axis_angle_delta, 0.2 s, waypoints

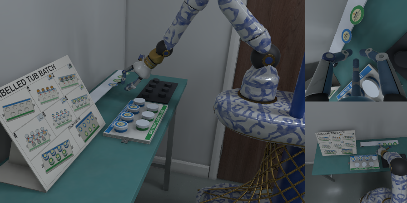R 632 -45 75, 66 -3 -75, -75 4 -66, 21, tips 0 -19 147, 16 9 146, -16 9 147. Base. Camera 308 1246 578, 14 -91 -40, -98 -18 6

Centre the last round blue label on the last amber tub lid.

position: 0.9 -1.3 0.1; rotation: -0.09 -0.99 -0.08 6.5; gripper: 2.1; thumb: 0.0 0.1 0.0; index: 0.0 0.0 0.0; middle: 0.0 0.0 0.0
base: 0.0 0.0 0.0
